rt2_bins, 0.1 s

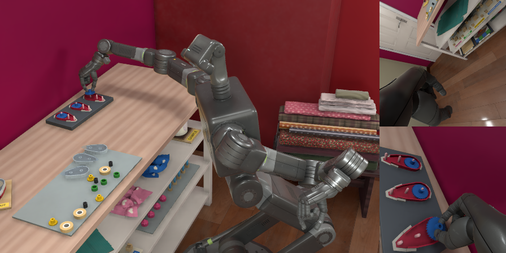R 540 -669 884, 0 0 -100, 99 13 0, 3, tips 15 34 124, 16 59 126, 7 44 67, -10 42 59, -22 40 54. L -121 463 921, 11 40 -91, -97 26 0, 12, tips 15 -27 124, 16 -65 126, 7 -44 74, -10 -40 66, -21 -39 59. Base. Camera 401 1533 1941, -13 -85 -51, -99 16 -1

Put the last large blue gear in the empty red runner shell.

0 128 128 126 128 128 128 255 128 128 128 128 128 128 128 128 128 128 128 128 128 128 128 128 128 128 128 128 128 223 128 128 128 128 128 128 128 128 128 128 128 128 128 128 128 128 128 128
